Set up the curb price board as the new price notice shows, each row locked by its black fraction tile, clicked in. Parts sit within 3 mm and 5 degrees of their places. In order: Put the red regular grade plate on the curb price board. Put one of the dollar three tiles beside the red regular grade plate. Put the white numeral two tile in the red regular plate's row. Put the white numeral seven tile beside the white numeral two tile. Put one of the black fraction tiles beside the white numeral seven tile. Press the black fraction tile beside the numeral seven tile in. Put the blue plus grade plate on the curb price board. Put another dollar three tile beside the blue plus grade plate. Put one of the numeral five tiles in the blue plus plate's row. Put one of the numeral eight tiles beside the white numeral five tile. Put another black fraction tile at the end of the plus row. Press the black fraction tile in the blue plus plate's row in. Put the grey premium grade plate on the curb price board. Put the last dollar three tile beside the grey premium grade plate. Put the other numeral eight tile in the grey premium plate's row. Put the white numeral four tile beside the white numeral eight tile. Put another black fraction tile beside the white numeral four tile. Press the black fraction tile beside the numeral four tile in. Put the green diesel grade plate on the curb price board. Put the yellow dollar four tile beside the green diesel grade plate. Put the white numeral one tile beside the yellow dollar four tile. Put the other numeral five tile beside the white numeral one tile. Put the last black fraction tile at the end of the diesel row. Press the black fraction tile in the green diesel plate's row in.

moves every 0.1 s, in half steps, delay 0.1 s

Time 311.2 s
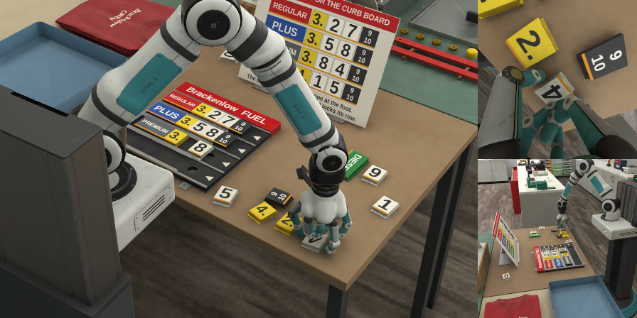C540 R540822567499600501588502452058t500455647i480507593m519527646r481526647l513504621e482675561

hold
Rt500518500m496495500r503495500
hold
Rt500517500r503496500
Rt500510499
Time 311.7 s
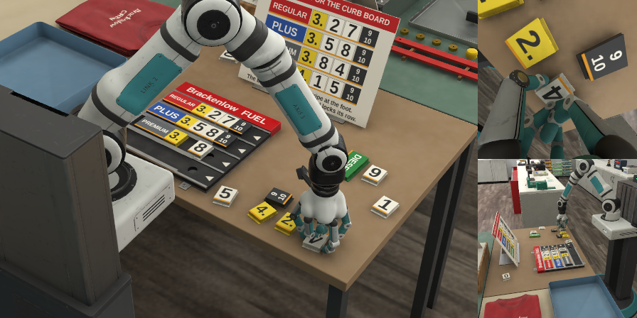C540 R540822567499600501588502452045t500467647i480507593m517524647r483523647l513504621e482675561

Rt500515497m498495499r503496499
Rt500519494m497492498r504493498
Rt500523490m497489497r505490496
Rt500524487m496485495r506486495
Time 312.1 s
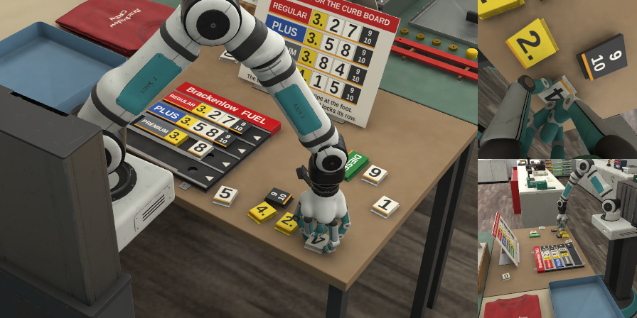C540 R540821567499600501588502452043t500473649i480507593m517526648r484526648l513504621e482675561

Rt500523486m495482493r505482493
Rm496480492r504480492
hold
hold
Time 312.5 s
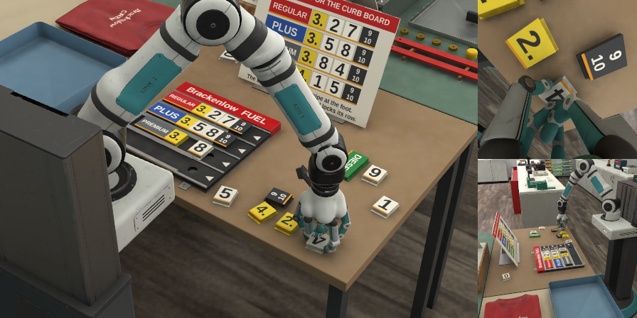C540 R540821567499600501588501452042t500474648i480507593m517525648r484526648l513504621e482675561

R498480499
R497460501
R495446504500494500500
R487444511500484500500
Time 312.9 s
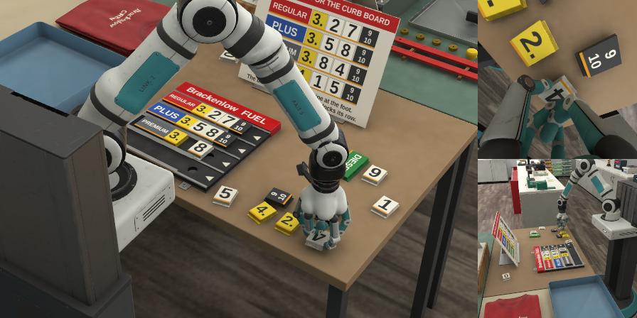C540 R539816567499600501588501452042t500473648i480507593m517525648r484525648l513504621e477672561

R475458526501466498500
R464476540501446498500
R457486552501432498500
R453488557503426499500
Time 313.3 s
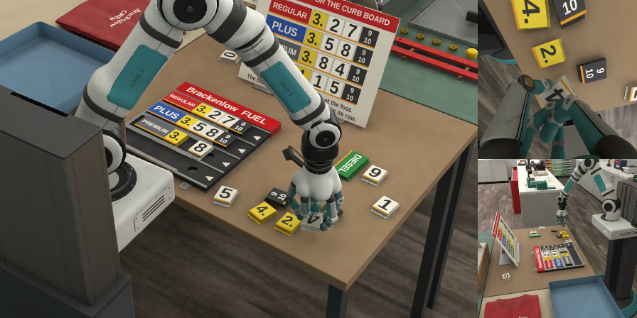C540 R534808574500600501598500482042t500473648i480507593m517525648r484525648l513504621e469666564

R450488557503424499500
R450490557502424496500
R452492558502424496500
R450492557501424498500
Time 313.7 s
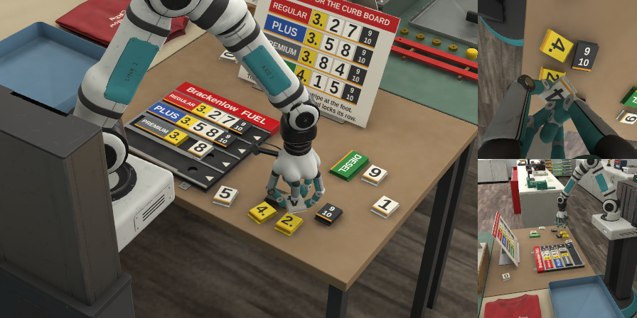C540 R523806587501600502592498538042t500473648i480507593m517525648r484525648l513504621e462663568

R450494557501424498500
R452496558502422496500
R452498558502422496500
R450498557499424497500
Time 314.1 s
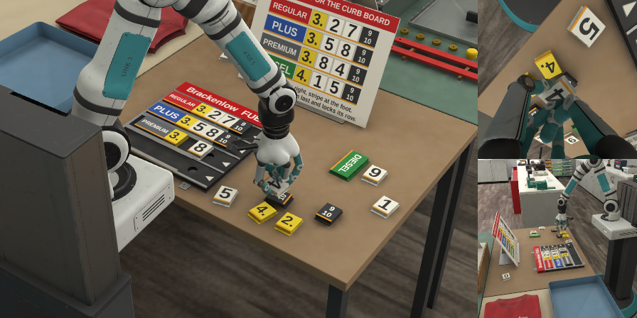C540 R513806600502600503555497583042t500473648i480507593m517525648r484525648l513504621e456661572

R450502557499424497500
R451504556500424496500
R453504557500424496500
R452506558499424497500
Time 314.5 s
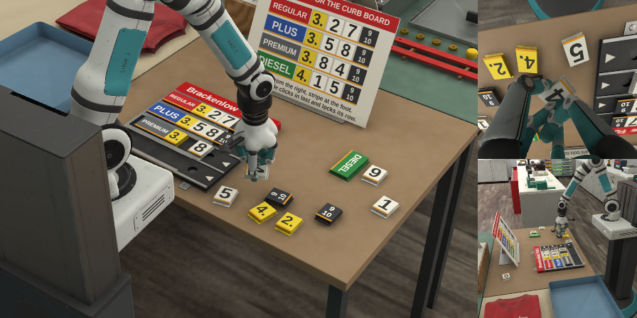C540 R502806613504600503501497600042t500473648i480507593m517525648r484525648l513504621e452661577

R450508557499424497500
R451508556500424496500
R455512553500428496500
R459514549499434497500
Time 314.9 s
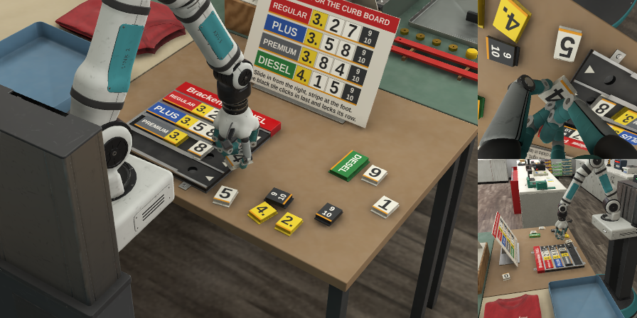C540 R492808626505600504446499584042t500473648i480507593m517525648r484525648l513504621e449662583

R468514535499450497500
R479514523501468498500
R490512511502484501500
R496506503502494501500
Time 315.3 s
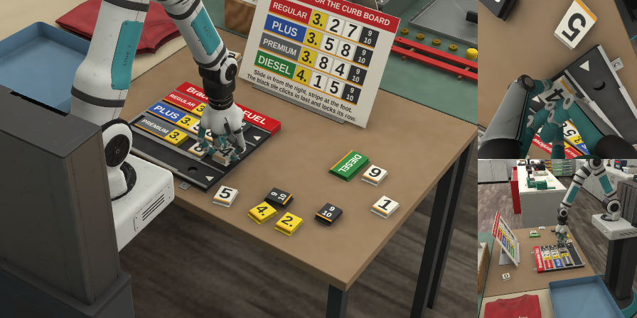C540 R486811633505600505422501563042t500473648i480507593m517525648r484525648l513504621e449663587

hold
R499500497
hold
hold
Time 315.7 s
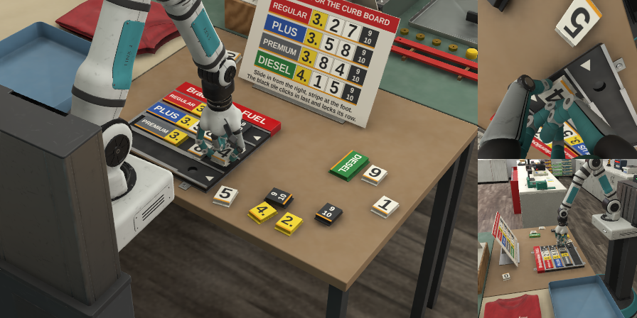C540 R485813634505600505420501561042t500473648i480507593m517525648r484525648l513504621e449664588

hold
hold
R502498496
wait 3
R502506496
R502514496499500502500
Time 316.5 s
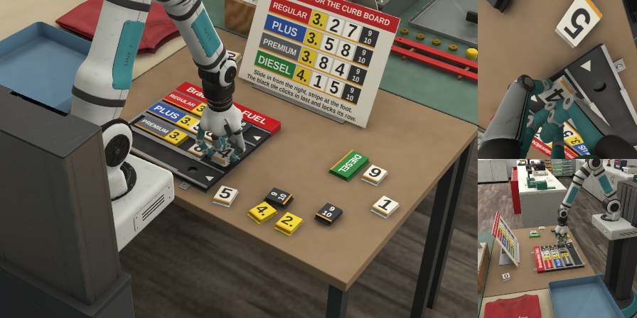C540 R485813634505600505420501561042t500473648i480507593m517525648r484525648l513504621e450664588

R501516498
R497510501
R493506501502500501500
R493504501
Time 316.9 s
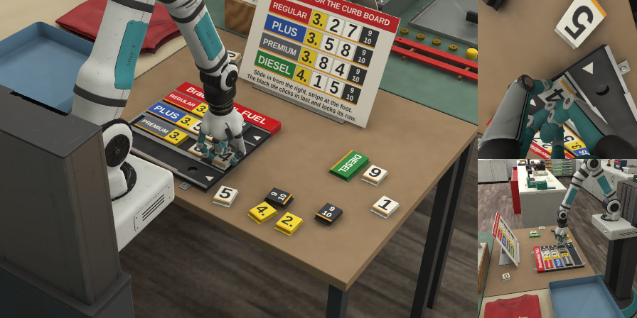C540 R486816634504600505420500561042t500473648i480507593m517525648r484525648l513504621e451665590

R491502500
R487500503
R484500510496500503500
R482502513490500506500
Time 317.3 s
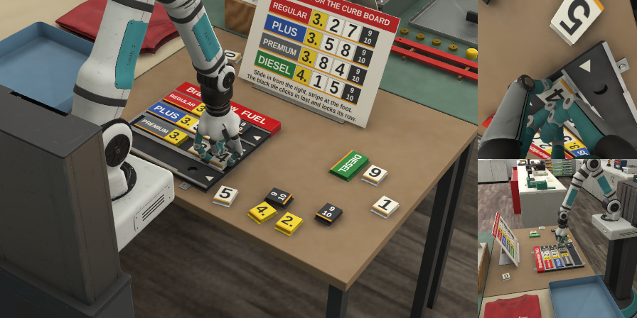C540 R483817635503600505420500561042t500473648i480507593m517525648r484525648l513504621e451666592

R479502514492500507500
R481502515495500504500
R486500511
R491498504
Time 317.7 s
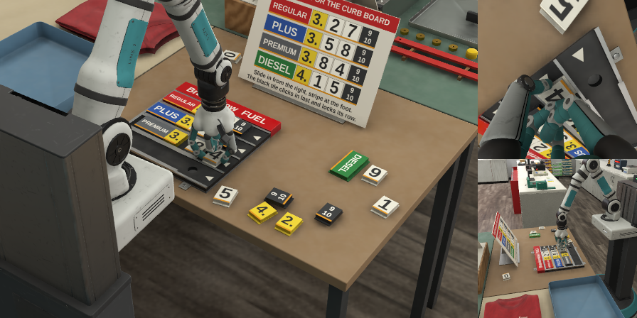C540 R479817638500600500420500560042t500473648i480507593m517525648r484525648l513504621e450667595

R497498501
hold
hold
hold
Rt500482500m504503498r493502498
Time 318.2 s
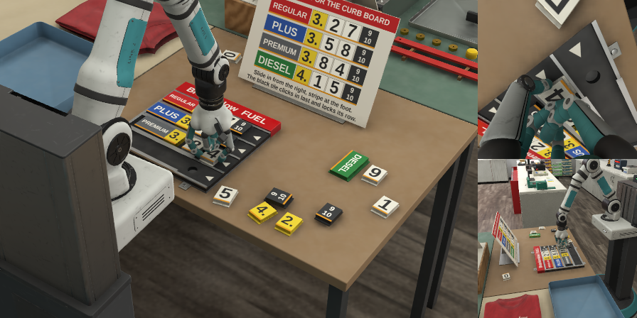C540 R478817639500600500420500560042t500473648i480507593m517525648r484525648l513504621e450667595

Rt500486497m507505498r490503498
Rt500488496m507505498r490503498
Rt500482498m503504500r497503500
Rt500483501m498500501r503501501
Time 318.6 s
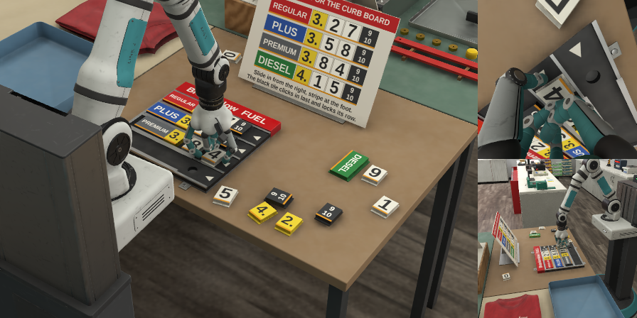C540 R478817639500600500420500560058t500460645i480507593m522528646r476526645l513504621e450667595

Rt500489502m497498501r505500501
Rm497498501r504499501
Rt500501501
Rt500502500
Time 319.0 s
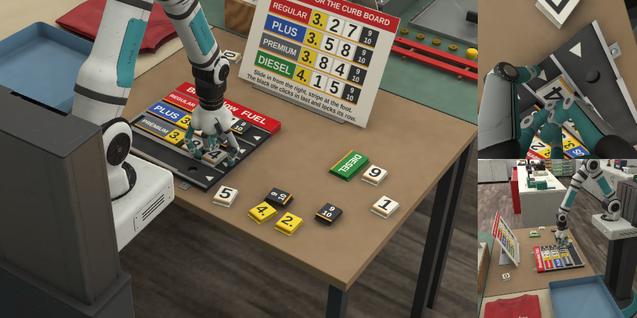C540 R478817639500600500420500560065t500446647i480507593m520527647r480527647l513504621e450667595

hold
Rt500501500
hold
R499496497
R499486497
R501474498
R508464493500506500500
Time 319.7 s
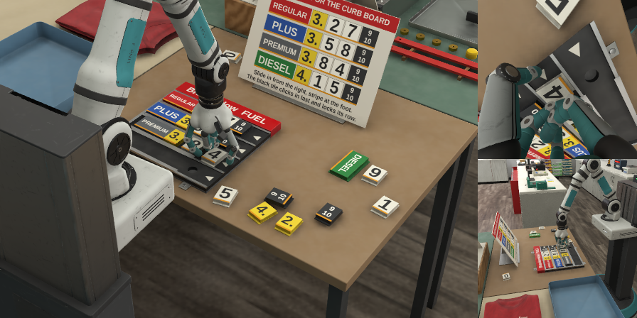C540 R478815639500600500420500560064t500447647i480507593m520527647r480526647l513504621e449666593

R520462483500514500500
R549468467500530500500
R574476448499546502500
R594482436499558502500
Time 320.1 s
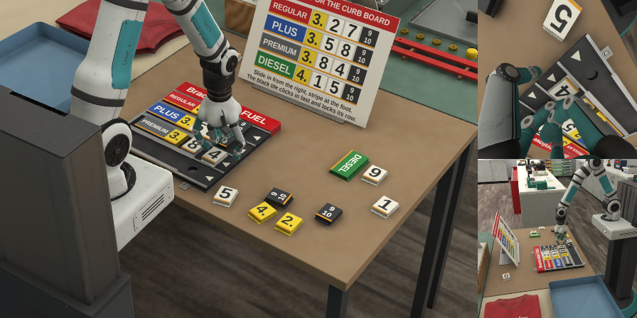C540 R488808632499600500435500576064t500447647i480507593m520527647r480526647l513504621e450663586

R601484431498564499500
R605488428498566499500
R605492428498566499500
R605498428496566498500
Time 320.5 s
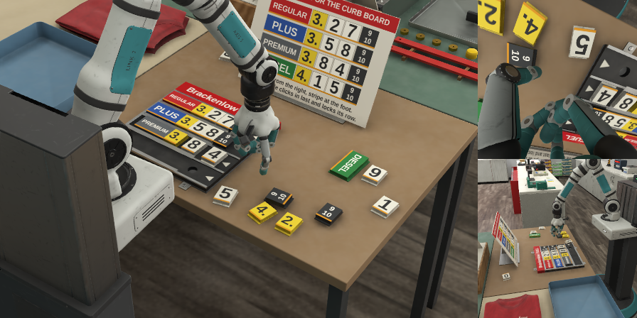C540 R510805617498600500479500598064t500447647i480507593m520527647r480526647l513504621e458664580

R605502428496566498500
R603506427498568499500
R602510429499568497500
R598516433497562496500
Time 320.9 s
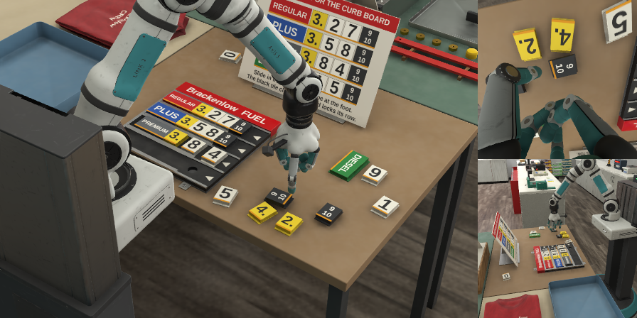C540 R530806604498600500524501597064t500447647i480507593m519527647r480526647l513504621e467668576

R590520439496556498500
R567522454498544499500
R543520468499530497500
R522512484499514497500
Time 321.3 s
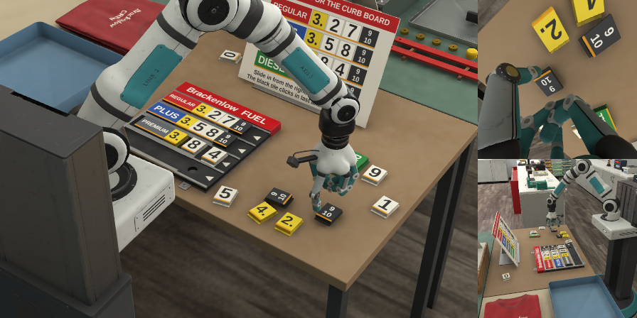C540 R548812591498600499560502580064t500447647i480507593m519527647r480526647l513504621e481676572

R505506494
R498502499
R497500501
hold
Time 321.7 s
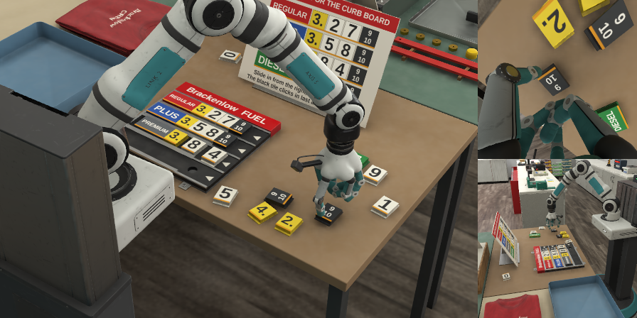C540 R549813591499600499561502579064t500447647i480507593m519527647r480526647l513504621e482677572

hold
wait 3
R496498500500502500500
hold
hold
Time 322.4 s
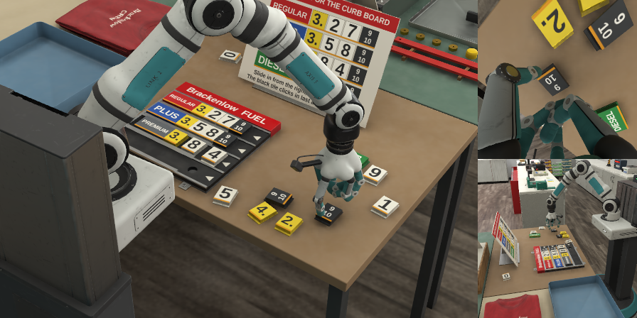C540 R549813591499600499562502579064t500447647i480507593m519527647r480526647l513504621e482677572

hold
R498508499
R496520498
R496526498
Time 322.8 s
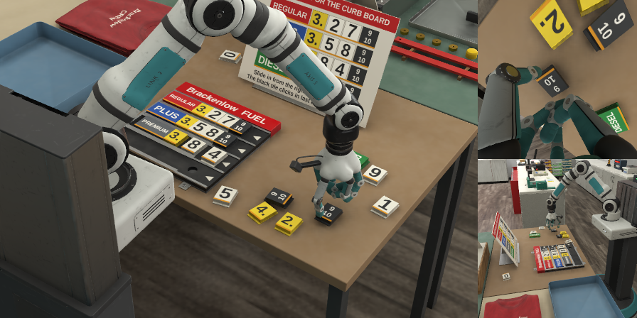C540 R549814591499600499562502579064t500447647i480507593m519527647r480526647l513504621e482677572

R498526499
R498518499
R498510499
hold
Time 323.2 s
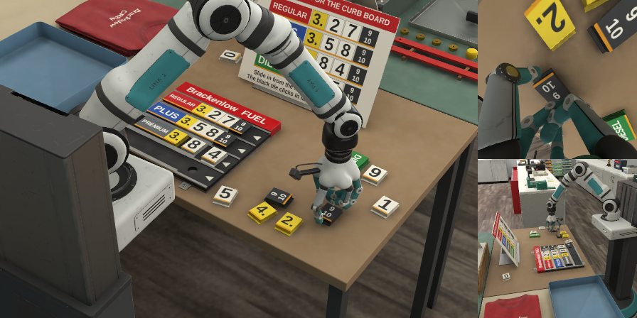C540 R549820591499600499562502579064t500447647i480507593m519527647r480526647l513504621e485680573

hold
hold
Rt500508501m497496500r503497500
Rt500507502
Rt500507501m497496500r503496500
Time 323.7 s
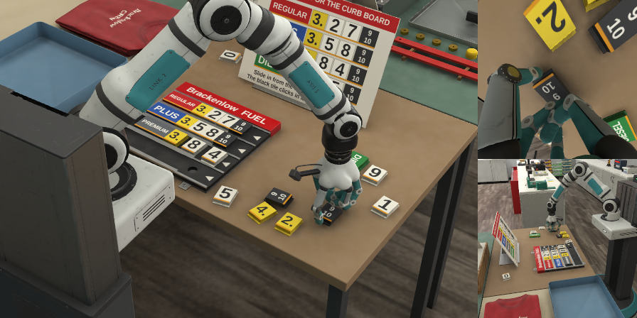C540 R549820591499600499562502579056t500452648i480507593m518524647r482525647l513504621e485680573

Rt500509501m498497500r502497500
Rt500510500
Rt500510499
Rt500513497m499498499r502497499
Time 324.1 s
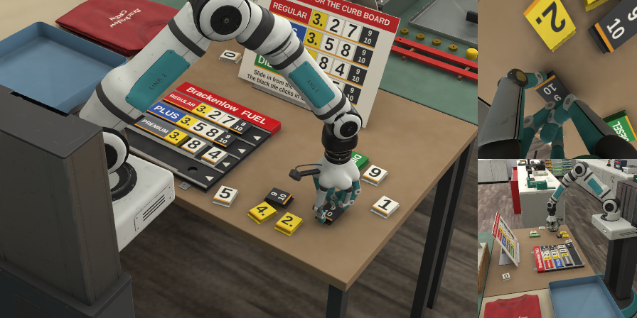C540 R549820591499600499562502579050t500459649i480507593m516523647r483524647l513504621e485680573

Rt500513497m498497499r503494499
Rm498495498r503492498
Rm498492497r502490497
Rm499490497r501489497
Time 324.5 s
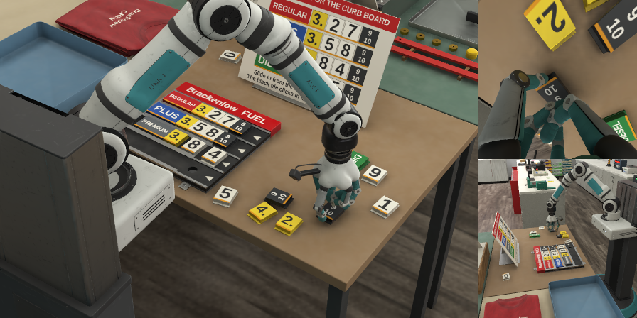C540 R549819591499600499562502579049t500461649i480507593m516524648r483525648l513504621e485680573

Rm500489497r500489497
R499498497
R497484496
R496466498
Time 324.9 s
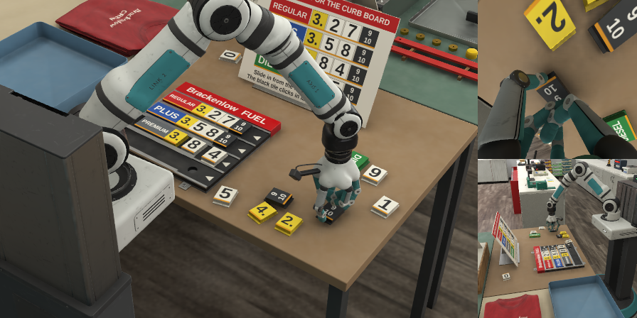C540 R549818591499600499562502579049t500460649i480507593m516523647r483524648l513504621e484679573

R490452506501500498500
R477448513
R450460531503500499500
R427474550504498497500
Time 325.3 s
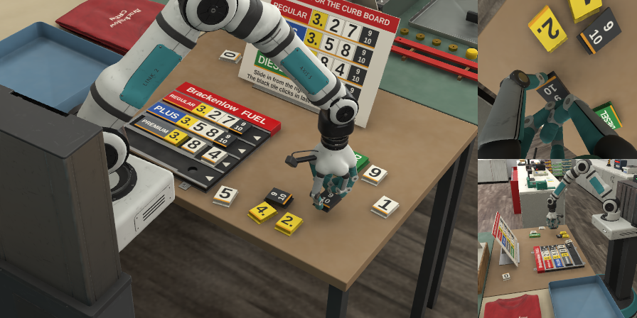C540 R544809594500600500562500579049t500460649i480507593m516523647r483524648l513504621e476673573

R408482565
R397486568504498497500
R394490569504498497500
R394494569504498497500
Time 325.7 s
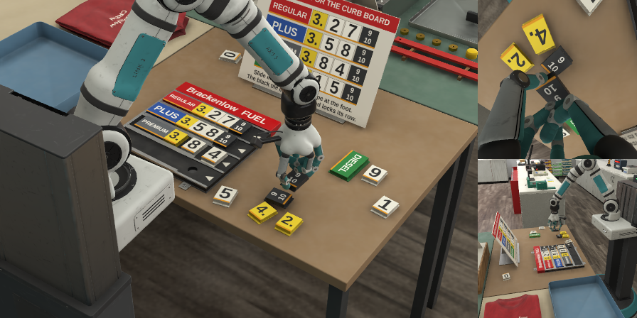C540 R525806607502600501560497580049t500460649i480507593m516523647r483524648l513504621e467667576

R396502570504498497500
R396508570506498497500
R401512566505498498500
R411514560504498497500
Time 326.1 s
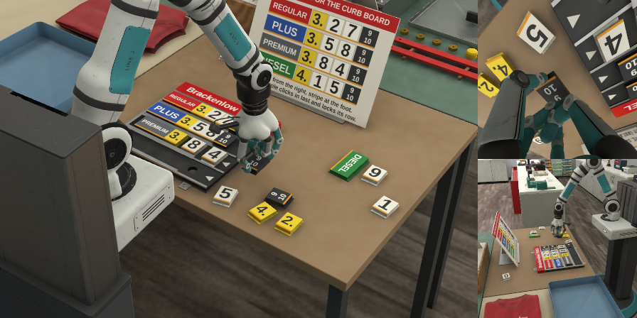C540 R500808625506600504559493581049t500460649i480507593m516523647r483524648l513504621e453663582

R431514546503498499500
R455512531504498500500
R477510513
R492504503
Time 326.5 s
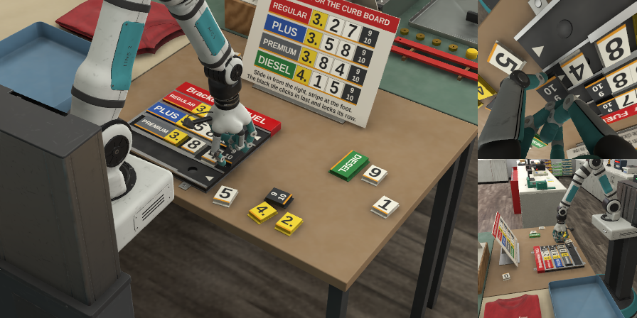C540 R489811632507600506558491581049t500460649i480507593m516523647r483524648l513504621e450663586

hold
hold
hold
hold
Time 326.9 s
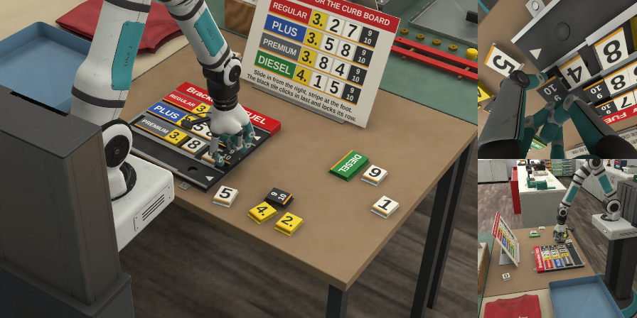C540 R489811632507600506558491581049t500460649i480507593m516523647r483524648l513504621e450663586

R501500498
R504500497
hold
hold
hold
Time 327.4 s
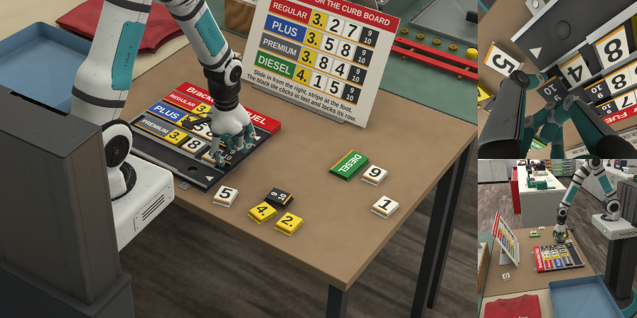C540 R490811632507600506558491581049t500460649i480507593m516523647r483524648l513504621e450663586

R498508499497498501500
R500516500
R497516501
R494510503
